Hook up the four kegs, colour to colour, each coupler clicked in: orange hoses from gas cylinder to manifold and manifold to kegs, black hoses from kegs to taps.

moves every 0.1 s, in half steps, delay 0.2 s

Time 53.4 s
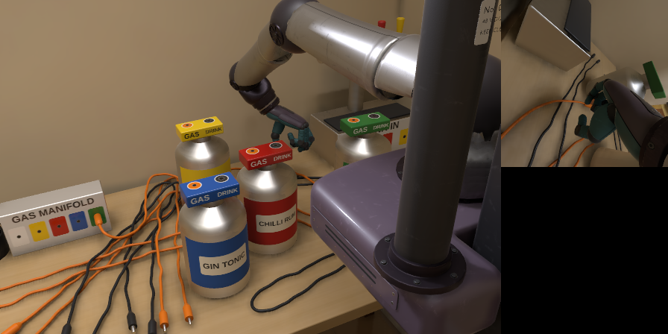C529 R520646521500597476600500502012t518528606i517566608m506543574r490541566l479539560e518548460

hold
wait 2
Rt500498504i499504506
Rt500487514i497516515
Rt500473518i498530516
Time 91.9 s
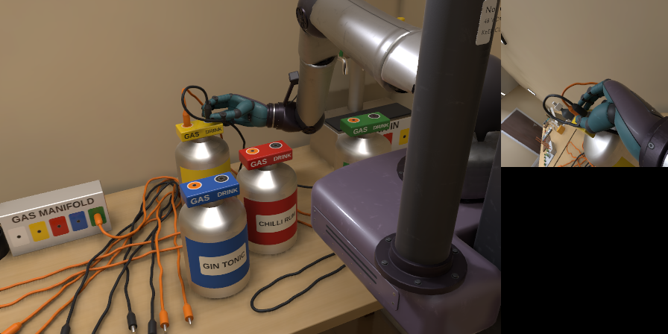C529 R472607503421496439440486579015t516531625i524562626m507561626r490540566l479539560e531543465

Rt499506498i499494499m500495498
Rt500517494i498487497m499489496r500500497l500500498
Rt502527488i497482495m499484493
Rt502530486i497482493m498484492r500500497l501500497
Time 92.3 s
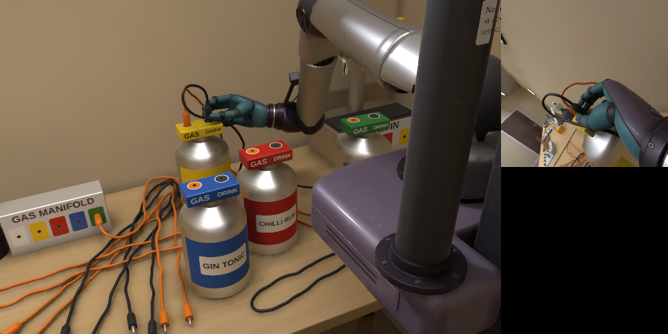C529 R472607503421496439440486579013t516534625i524563625m507561626r490540566l479539560e531543465

Rr500500497l501501497
Rm499484492r500500497
Rr500500497l500500497
Rr500500497l500500498
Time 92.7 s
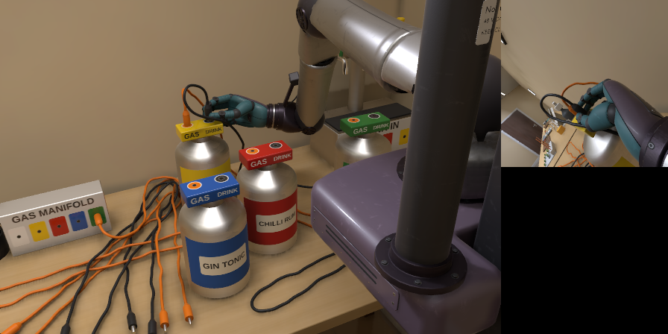C529 R472607503421496439440485579010t516535624i524561626m505559625r490540563l479539557e531543465

hold
Rr500501497l500501498
R502500499
R502506499
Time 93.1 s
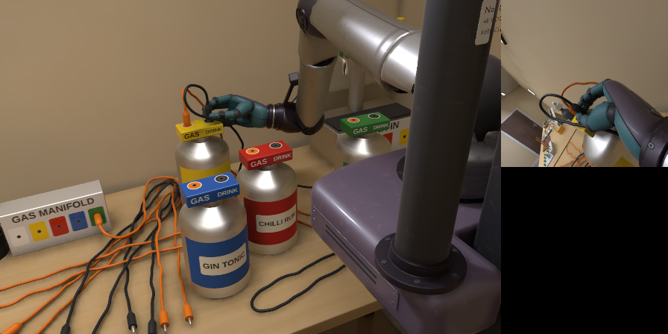C529 R472607503421496439440485579010t517535624i524560626m508559625r490540559l479540554e531544465

R500510497r500501499l500501499
R500516497
R500520497
R500524497t501530486i497482493r499501499l500501499
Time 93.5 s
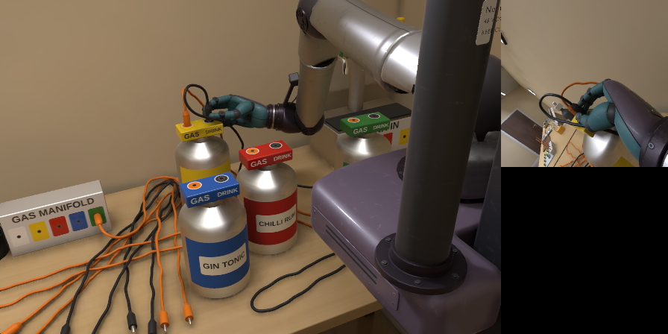C529 R472608503421496439440485578010t518535624i524560626m509559625r490541557l479540552e531544465

R502524496
R502522496
R502522496
hold
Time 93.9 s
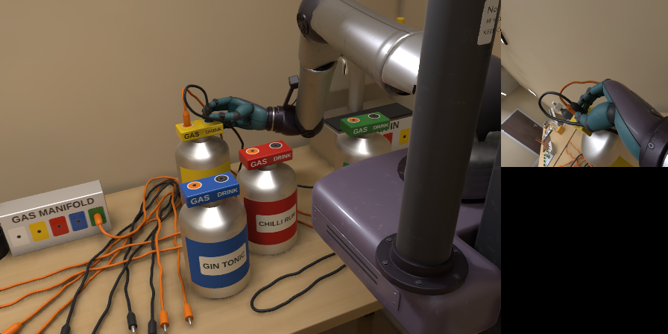C529 R471609504421495439440484578009t521535624i525561626m509559625r490542556l478542551e531546465

hold
hold
R502514496t498526489i495483494m496485493r500501500
R502508496t496514495i497491497m496493496r500500502l500500502
R500502497t494498500i499500499m497502499r500499505l501497505
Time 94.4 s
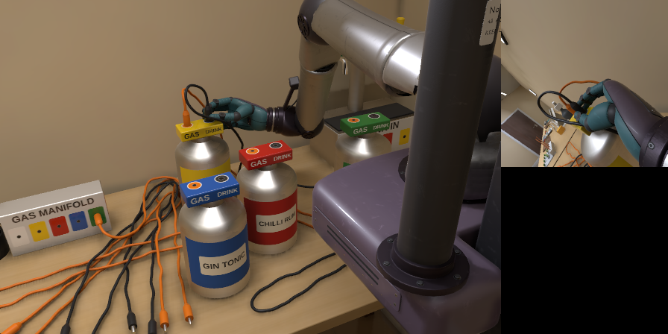C529 R472609504421495439440484578009t521536624i526561626m510559626r490542556l478542551e531547465

R499498496t494492500i499503499m498506499r500498509l501497507
R500492497t494492500i499503499m498506499l501498506
R504486499t494492500i499503499m499506500
R519480508t495493501i500501500m498504501r500500502l500500502
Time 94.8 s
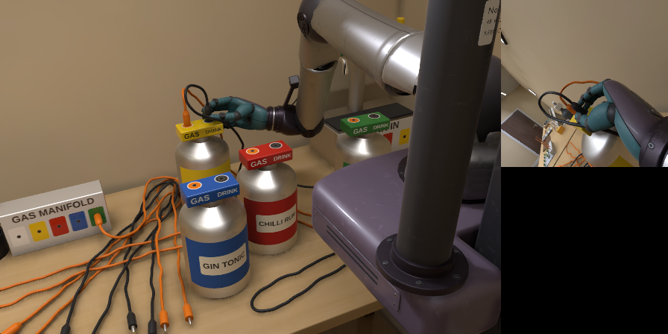C529 R472609503421495439440485578013t519534624i524563626m508561625r490541561l479539556e531546465

R537470513t496495500
R551444502t500500501m500499500
R553418479t502502500
R542396447t502503500
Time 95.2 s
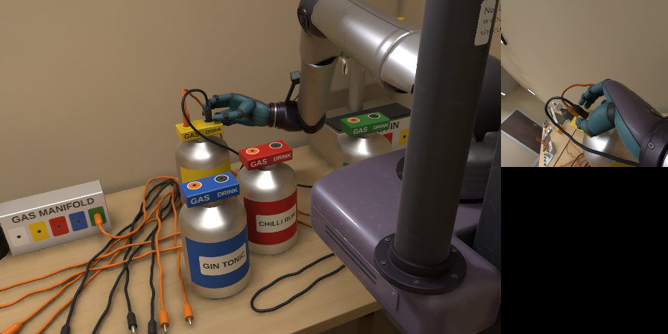C529 R473606504421496439440485579026t513525624i524566625m506567626r490540566l478539559e532543465

R528386425m500499500
R517382408
R509382401
R507382398
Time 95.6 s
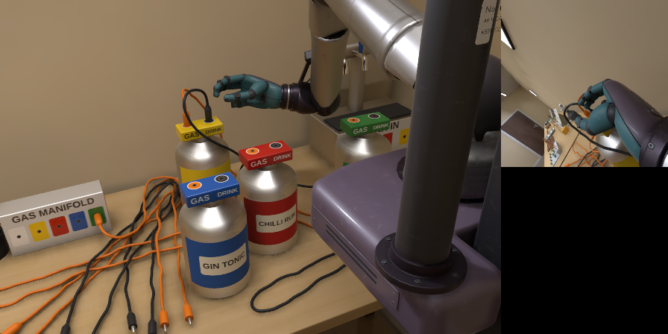C529 R481589497421496439440485579023t515528624i524565625m506566625r490540566l478539560e533521460

R508382400e501380419
R511390410e505394418
R514402423e510410424
R514422442
